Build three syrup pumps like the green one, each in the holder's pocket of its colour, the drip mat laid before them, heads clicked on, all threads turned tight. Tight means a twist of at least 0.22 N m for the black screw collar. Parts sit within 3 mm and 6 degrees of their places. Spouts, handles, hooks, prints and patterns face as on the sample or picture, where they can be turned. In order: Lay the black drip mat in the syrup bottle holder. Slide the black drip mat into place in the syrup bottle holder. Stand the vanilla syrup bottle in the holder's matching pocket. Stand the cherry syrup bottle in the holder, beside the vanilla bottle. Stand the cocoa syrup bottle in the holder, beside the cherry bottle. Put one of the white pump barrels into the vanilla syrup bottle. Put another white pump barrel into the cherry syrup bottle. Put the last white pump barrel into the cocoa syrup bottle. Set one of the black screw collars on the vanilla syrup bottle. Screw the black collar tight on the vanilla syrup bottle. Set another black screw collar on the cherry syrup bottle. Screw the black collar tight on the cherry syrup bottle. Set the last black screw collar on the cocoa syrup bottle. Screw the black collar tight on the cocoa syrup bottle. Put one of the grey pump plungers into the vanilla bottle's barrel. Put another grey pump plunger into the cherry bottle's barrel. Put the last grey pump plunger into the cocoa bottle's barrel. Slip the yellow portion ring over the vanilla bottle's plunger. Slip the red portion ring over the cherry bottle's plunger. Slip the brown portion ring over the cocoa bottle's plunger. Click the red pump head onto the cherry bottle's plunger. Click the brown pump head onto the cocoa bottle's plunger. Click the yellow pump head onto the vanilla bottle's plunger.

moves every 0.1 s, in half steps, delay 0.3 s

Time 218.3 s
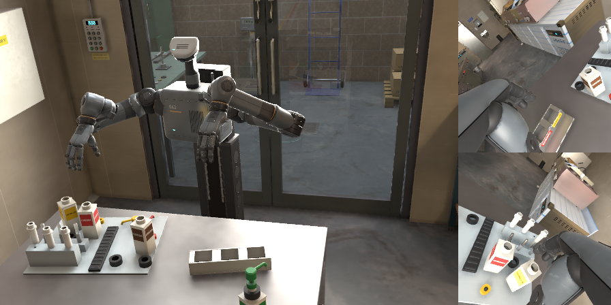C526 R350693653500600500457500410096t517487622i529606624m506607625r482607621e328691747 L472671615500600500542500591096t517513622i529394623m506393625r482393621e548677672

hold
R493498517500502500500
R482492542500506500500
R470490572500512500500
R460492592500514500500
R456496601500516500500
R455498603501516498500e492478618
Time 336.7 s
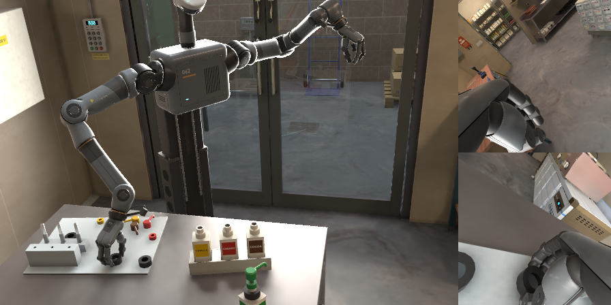C526 R384751578499600499445499416036t516519623i526572625m506571624r487540562e351643646 L616631724499600499412500548005t517464624i524443625m506443625r487460567e554632801

R590442486501472498500
R595440485500474500500e513486479
R597438486500476500500r500501499e516492476
R597440486500478500500e518502477
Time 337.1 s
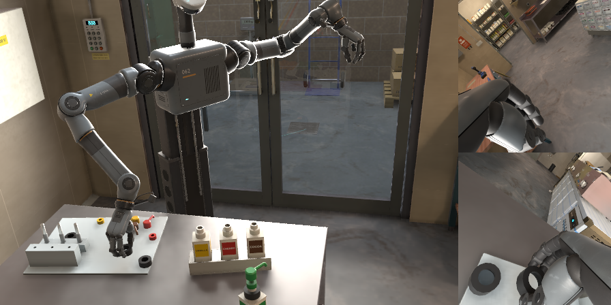C526 R397740576500600500464500407036t516519623i526572625m506571624r487541559e351636644 L616631724499600499412500548005t517464624i524443625m506443625r487460567e554632801

R597440486500478500500e521508476
R597442486501478498500t503524495r500501499e523510475
R599440485501478498500
R597442486500478500500
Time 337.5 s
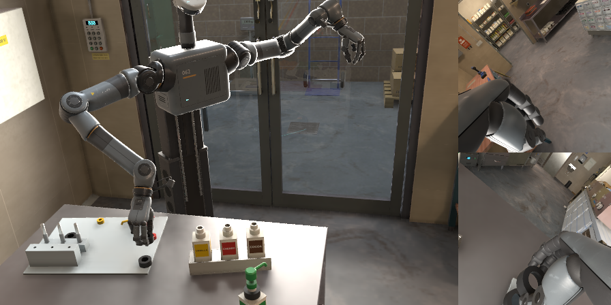C526 R418727572499600500480500402036t516519623i526572625m506571624r487542557e355635640 L616631724499600499412500548005t517464624i524443625m506443625r487460567e554632800

R599442487500478500500
R599444485500474500500
R597446486500472500500
R581456488500470500500
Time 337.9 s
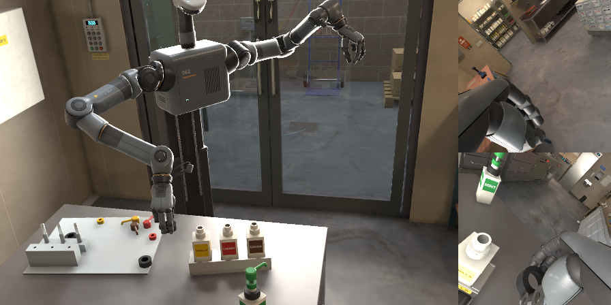C526 R439715569500600500497500400036t517519624i526572625m506571624r486543557e361638634 L616631724499600499412500548005t517464624i524443625m506443625r487460567e554632801

R560468490501472498500
R535482495499478497500
R516492498498484499500
hold
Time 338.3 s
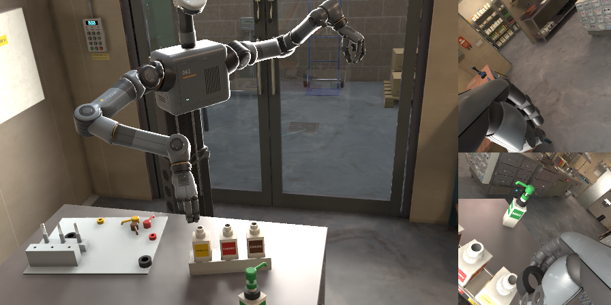C526 R458705567499600501518501402036t517519624i526572625m506571624r486543557e370642627 L616631724499600499412500548005t517464624i524443625m506443625r487460567e554632801

hold
R500502500501500498500
R500500500
R500500500500500500500
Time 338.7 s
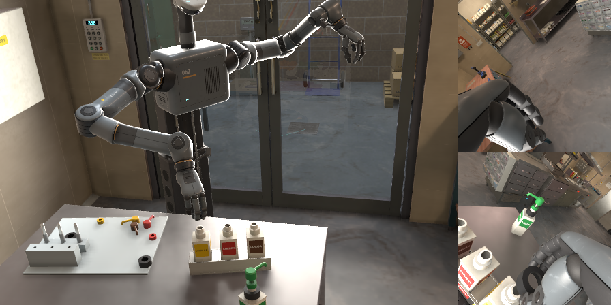C526 R461703566500600500527501404036t517519624i526572625m506571624r486543557e372642626 L616631724499600499412500548005t517464624i524443625m506443625r487460567e554632801

hold
Re500516504
Re502538512
Re504554517
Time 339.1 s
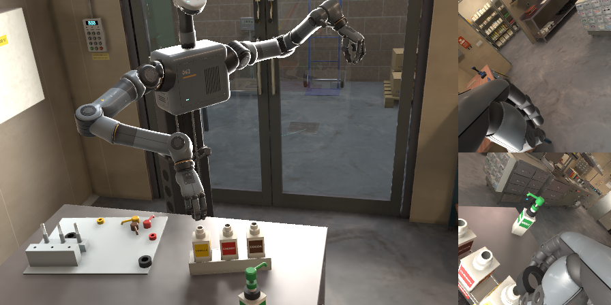C526 R461703566500600501527501404036t517519624i526572625m506571624r486543557e371642626 L616631724499600499412500548005t517464624i524443625m506443625r487460567e554632801

Re508558518
Re508552518
hold
hold
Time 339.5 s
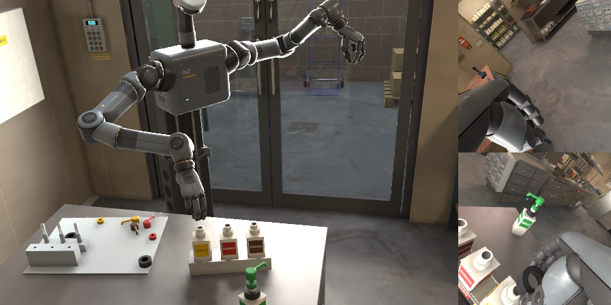C526 R461703566500600501527501404036t517519624i526572625m506571624r486543557e372649628 L616631724499600499412500548005t517464624i524443625m506443625r487460567e554632801

hold
R500502500
R501514503494500504500
R502530505487500505500
R501546507487500505500
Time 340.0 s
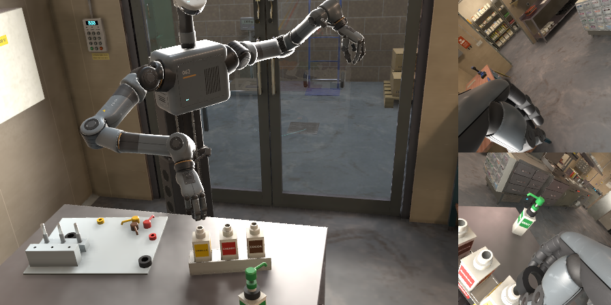C526 R461703566500600501527501404036t517519624i526572625m506571624r486543557e373656630 L616631724499600499412500548005t517464624i524443625m506443625r487460567e554632800

R502552505487500505500
R501548503
R499540502
R498524499
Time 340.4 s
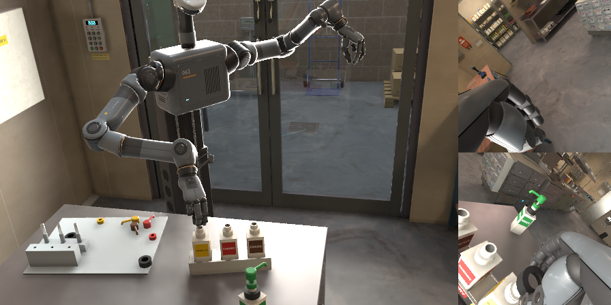C526 R461710567496600493527494404036t517519624i526572625m506571624r486543557e374659632 L616631724499600499412500548005t517464624i524443625m506443625r487460567e554632800

R499512497
R498504495
R498502495
R498502495
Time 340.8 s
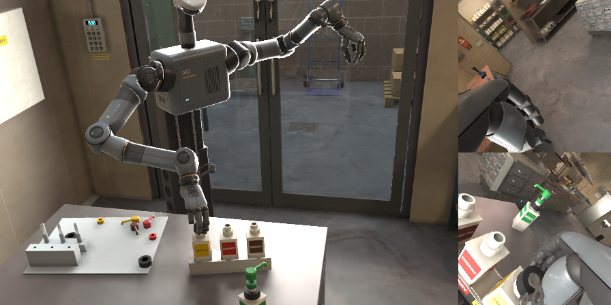C526 R461718567495599491527492404036t517519624i526572625m506571624r486543557e375663633 L616631724499600499412500548005t517464624i524443625m506443625r487460567e554632801

hold
R499502497505500498500
R499504497513500495500
R498502499516500494500
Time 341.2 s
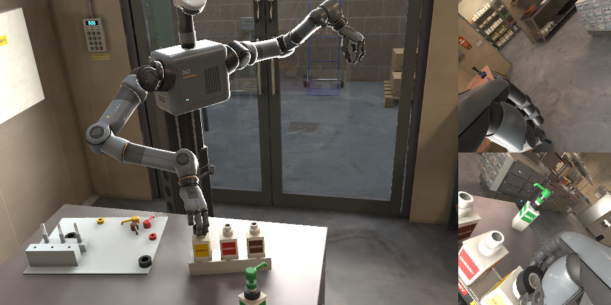C526 R461718566495599490527492404036t517519624i526572625m506571624r486543557e375663633 L616631724499600499412500548005t517464624i524443625m506443625r487460567e554632801

R499502502513500495500
R499504502508500497500
R500504500
R500502500m500489497
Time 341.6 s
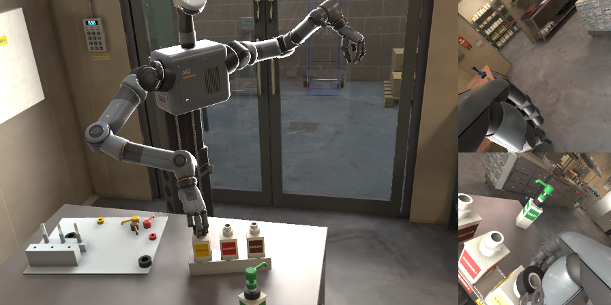C526 R461718566499600499527499404036t517519624i526572625m506571624r486543557e375662633 L616631724499600499412500548005t517464624i524443625m506443625r487460567e554632801

hold
hold
hold
R499500502498502499500
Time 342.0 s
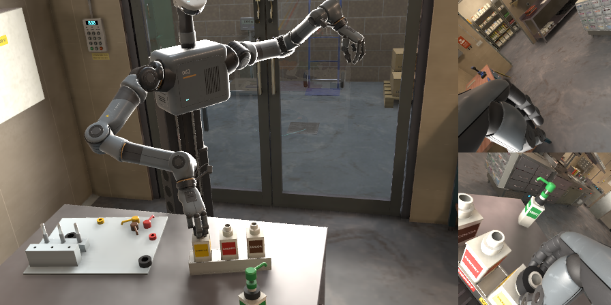C526 R461719566500600501527501404036t517519624i526572625m506571624r486543557e375662633 L616631724499600499412500548005t517464624i524443625m506443625r487460567e554632801

R500500500498516499500
R500500500500534500500
R501500498500564500500
R501500498499590502500
R501500498499602502500e593544491
R500500500499600502500
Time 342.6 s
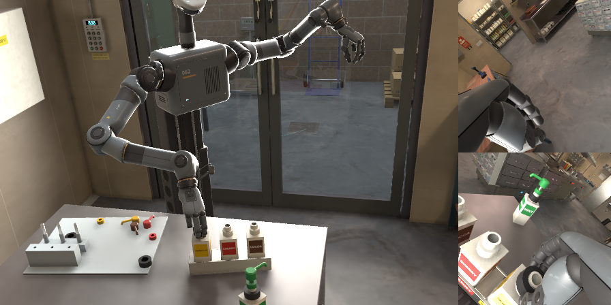C526 R461719566500600500515500401036t517519624i526572625m506571624r486543557e377665633 L616631724499600499412500548005t517464624i524443625m506443625r487460567e554632800

R500500500499584502500
R500500500501562503500
R499500502502536501500
R499500502500512500500
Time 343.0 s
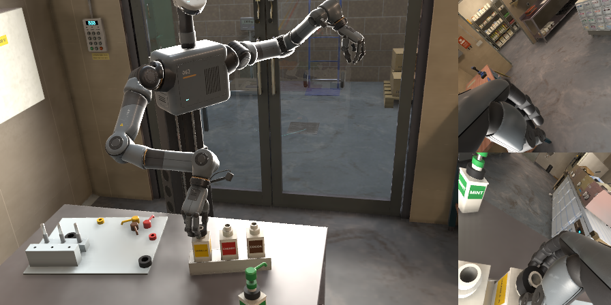C526 R461719566500600500448500414036t517519624i526572625m506571624r486543557e394674632 L616631724499600499412500548005t517464624i524443625m506443625r487460567e554632801

hold
hold
R498500499500498500500t502518496i499490498m500492498
R500500500500494500500t501506499i500497499m500497499
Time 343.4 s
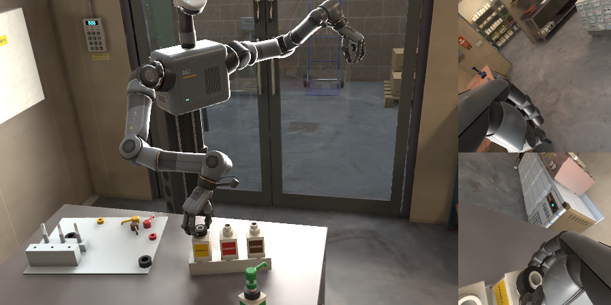C526 R461720566500600500425500433036t517519624i526572625m506571624r486543557e404676632 L616631724499600499412500548005t517464624i524443625m506443625r487460567e554632801

R500500500500484500500t500499500i500501500m500501500
R499500502500468500500t500499500i500501500
R497500501500436500500t500499500i500502500m500502500e431480499
R498500499500408500500t500498500i500502500m500502500
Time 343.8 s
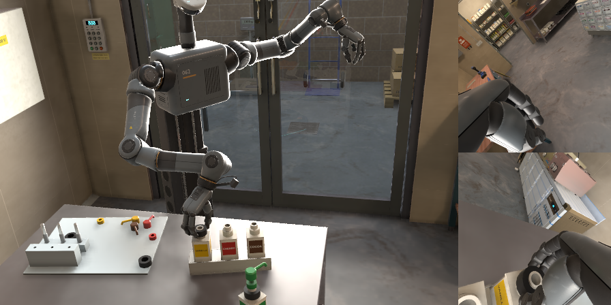C526 R461720566500600500427500432037t517518624i526572625m506571625r486543557e403676632 L616631724499600499412500548005t517464624i524443625m506443625r487460567e554632801

R497500501501396498500t500495500i501506500m500507500r500499502
R499500502501392498500r500499505e404444506
R499498502501392498500t500498500r500498506
R500498500501392498500t500501500i500501500r500498506
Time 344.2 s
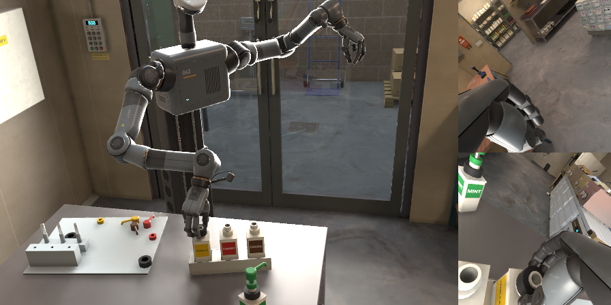C526 R461720566499600500463499407042t517516624i526575625m506574625r486543557e390672632 L616631724499600499412500548005t517464624i524443625m506443625r487460567e554632801

R500500500501392498500r500499505
R502498501501396498500r500500504e477402467
R501496498501410498500e499392456
R496496494501424498500e517412459
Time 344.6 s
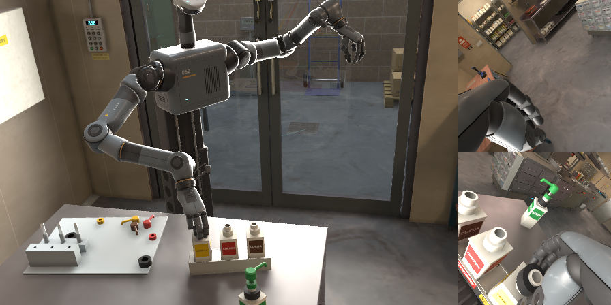C526 R460720566499600501541501409051t517513624i527580625m506580625r487541563e373660633 L616631724499600499412500548005t517464624i524443625m506443625r487460567e554632801

R495498496501432498500
R497496497501430498500
R502496501503426499500
R503496499503416499500
